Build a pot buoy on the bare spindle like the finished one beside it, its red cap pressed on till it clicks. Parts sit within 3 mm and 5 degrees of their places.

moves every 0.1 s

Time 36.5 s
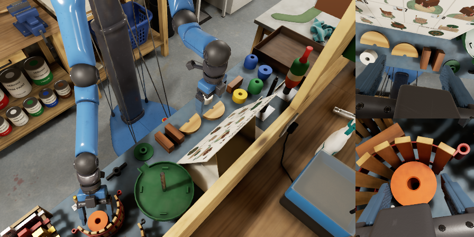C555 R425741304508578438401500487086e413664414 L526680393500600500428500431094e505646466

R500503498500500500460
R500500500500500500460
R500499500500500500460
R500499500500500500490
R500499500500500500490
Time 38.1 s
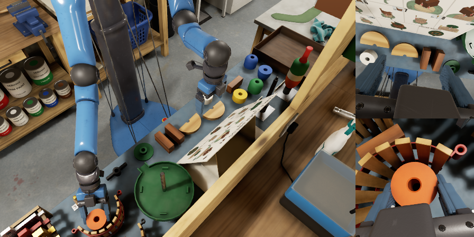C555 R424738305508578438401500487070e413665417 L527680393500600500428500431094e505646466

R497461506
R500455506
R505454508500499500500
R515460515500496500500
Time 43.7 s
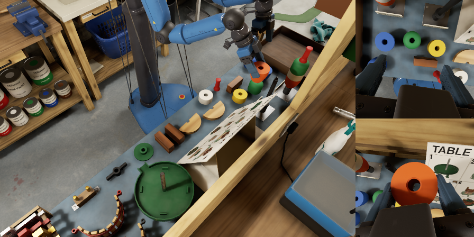C555 R583676432555578471453500412070e488668482 L595686481519596478423500436094e541663553

R543486512500493499500 L506507518490514493500
R541498512500495499500 L506507519490513493500
R536510511500496500500 L505507518490513493500
R526513508500497500500 L504507518489513494500
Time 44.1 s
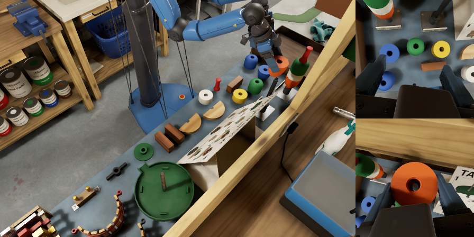C555 R601675437557578476461500408070e500663479 L597689489522588459412500453094e535669567

R515511504 L504507518489514495500
R506507501 L504507518489514496500
L504506518488513496500
R499500500 L503506518488513497500
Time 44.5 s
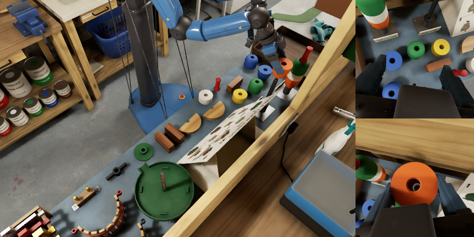C555 R605678438558578477462500407070e502662479 L599692496518580442404500471094e529672578

L503506518488514497500
L503507518489513498500
L503506516490512499500
L502504512492509499500
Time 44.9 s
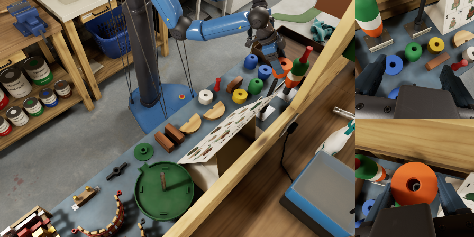C555 R605678438558578476462500407070e502662479 L601695505505566425400500493094e527673583

L501502508494506499500
L499501504
hold
hold
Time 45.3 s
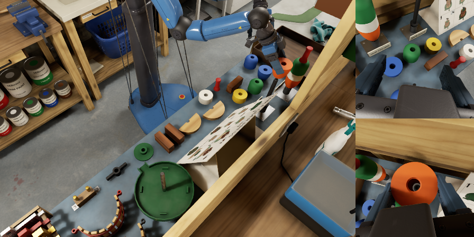C555 R605678438558578476462500407070e502662479 L601695507502562421400500498094e527673584

L500500500
hold
hold
L501499501
R500499501
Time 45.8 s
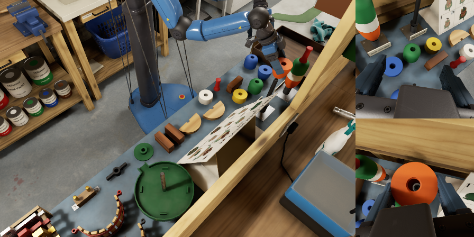C555 R605678438558578476462500407070e502662479 L601695507502562421400500498094e527673584

hold
hold
hold
R501507500
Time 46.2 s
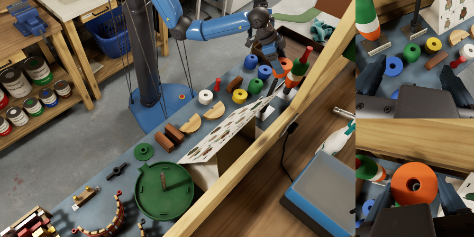C555 R605678438558578476462500407070e502662480 L601695507502562421400500498094e527673584

R501515501499499500500
R500519501
R500520500
R500524500
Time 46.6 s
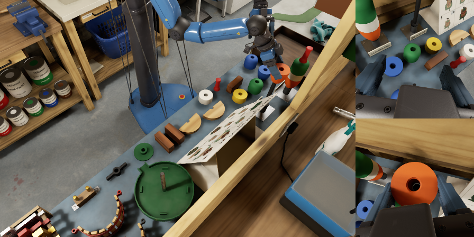C555 R606687439558578476463499407070e500663480 L601695507502562421400500498094e527673584

R499530500
R499538500
R500543500
R500545500
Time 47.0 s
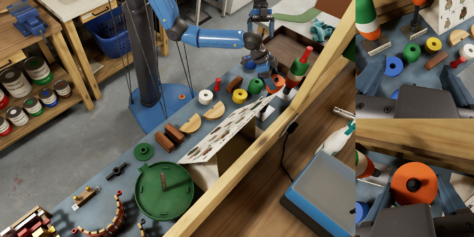C555 R606705438558578476463500407070e497664481 L601695507502562421400500498094e527673584

R499546501
R499545501
R500540500
R500529500
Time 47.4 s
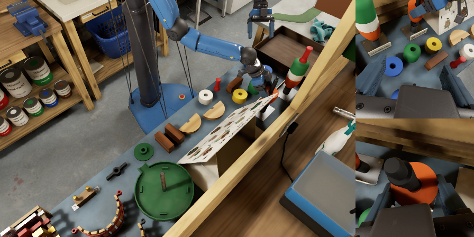C555 R606722439558578476463499407070e498664481 L601695507502562421400500498094e527673584

R499518500500500500524
R499509500
R500503500
hold
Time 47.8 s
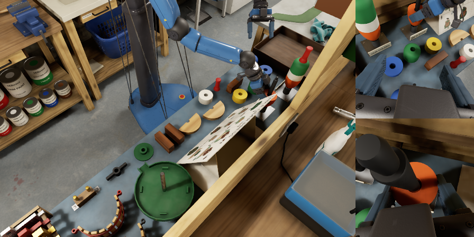C555 R605727439558578476463499407070e499664481 L601695507502562421400500498094e527673584

hold
hold
L500500500
hold
hold
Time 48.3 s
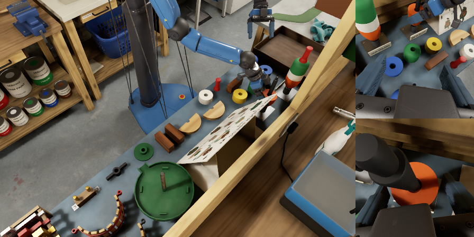C555 R606727439558578476463500407094e499664481 L601695507502562421400500498094e527673584

R492498504501500500500
R482496507
R471494511
R462493514
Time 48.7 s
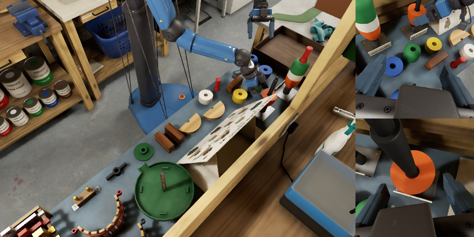C555 R600726441558578477463500407094e490667484 L601695507502562421400500498094e527673584

R455495515
R452497514500501499500
R451501514500502499500
R451505513500502500500
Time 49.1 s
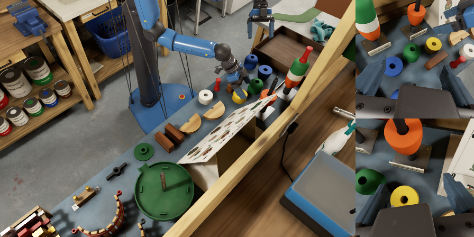C555 R578724448558578476461501408094e470673492 L601695507502562421400500498094e527673584

R452506512
R452505512500502500500
R451506512
R451507511500502500500
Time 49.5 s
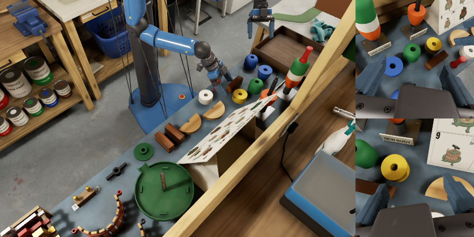C555 R559726453558578475459501409094e450673501 L601695507502562421400500498094e527673584

R452509512
R454511512500502500500
R457514511
R461515511
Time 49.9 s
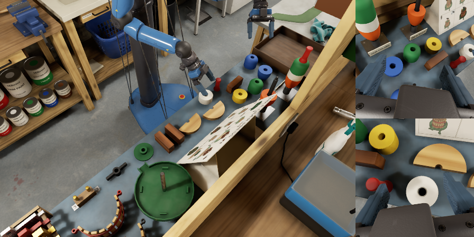C555 R536732459557578473457501410094e433668510 L601695507502562421400500498094e527673584

R471513508500501500500
R482509505
R491505502
hold
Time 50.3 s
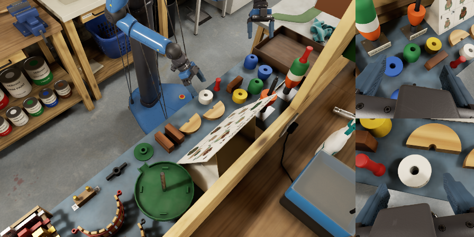C555 R527736461557578473456501410094e427665515 L601695507502562421400500498094e527673584

hold
hold
R505506498
R511514496499500500500
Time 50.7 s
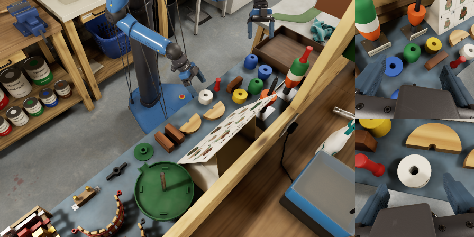C555 R527737461557578473456501410094e428666514 L601695507502562421400500498094e527673584

R516520493
R517523491
R515520493
R512515495500500501460
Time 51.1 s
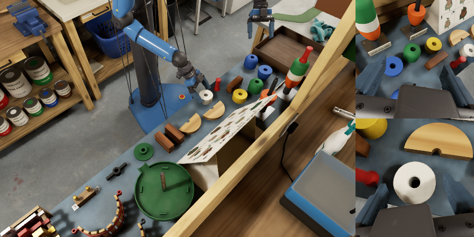C555 R534746458557577472456500410094e436669509 L601695507502562421400500498094e527673584

R507508497500500500460
R502503499500500500460
hold
hold
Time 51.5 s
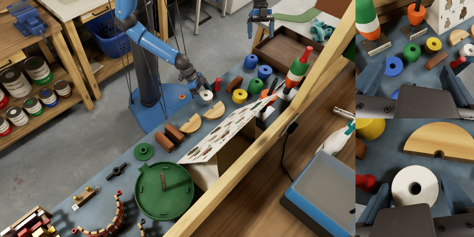C555 R536749457556578472456500410078e439670507 L601695507502562421400500498094e527673584

R500499500500500500460
R500499500500500500490
R500500500500500500490
R500500500500500500490
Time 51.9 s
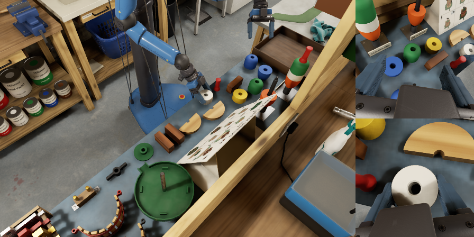C555 R536749457556578472456500410071e438670507 L601695507502562421400500498094e527673584

hold
hold
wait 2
R500491500
R502482500
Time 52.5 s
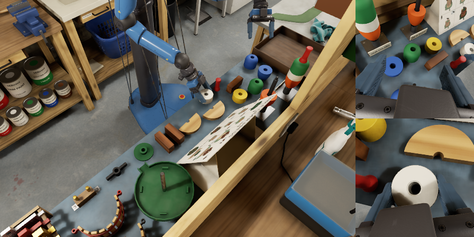C555 R536746457556578472456500410071e438670508 L601695507502562421400500498094e527673584

R509473498
R518465495
R527462493500499500500
R532464492
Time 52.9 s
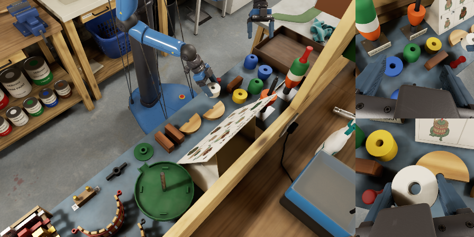C555 R545731455557578473457500410071e440671506 L601695507502562421400500498094e527673584

R535465491501499500500
R535464491
R534464491500499500500
R533464491
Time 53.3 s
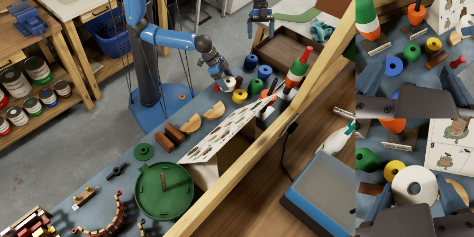C555 R560715450557578474458500409071e452673499 L601695507502562421400500498094e527673584

R533464491500499499500
R534464492500499499500
R534464492500499500500
R534464491500499500500
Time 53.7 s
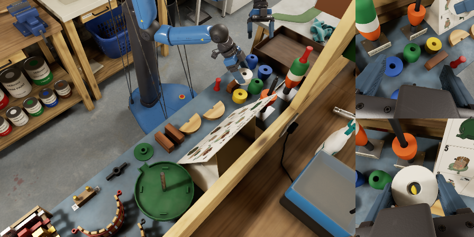C555 R575699447558578475459500409071e468673493 L601695507502562421400500498094e527673584

R533464491500499500500
R534464491500499500500
R536467491500499500500
R537472491500499500500
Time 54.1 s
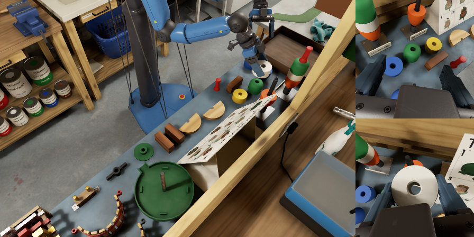C555 R591685442558578476461500408071e486669485 L601695507502562421400500498094e527673584

R539486490500499500500
R538499490500499500500
R529506492
R518508495500499499500
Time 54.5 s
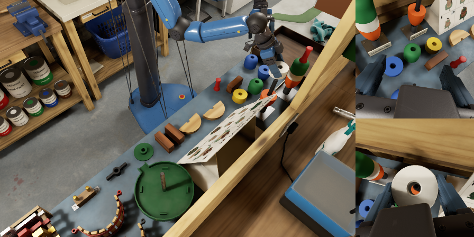C555 R606684439558578476462500408071e500663480 L601695507502562421400500498094e527673584

R507505498
R501501500
hold
hold
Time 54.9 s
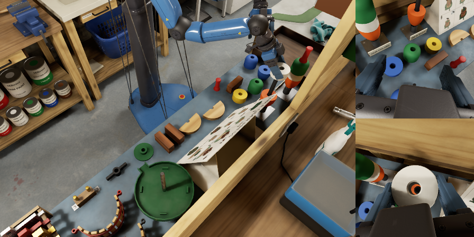C555 R607685438559578477462501407071e501662480 L601695507502562421400500498094e527673584

R499506500499500500500
R499513500499500501500
R499517500
R499518500
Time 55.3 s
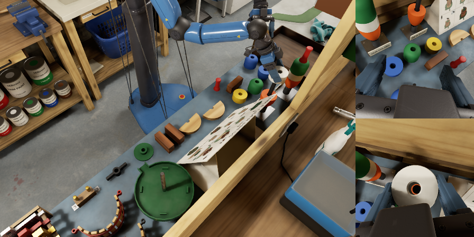C555 R607691438558578476462499407071e500663481 L601695507502562421400500498094e527673584

R499520500
R500523500
R500531500
R499537500
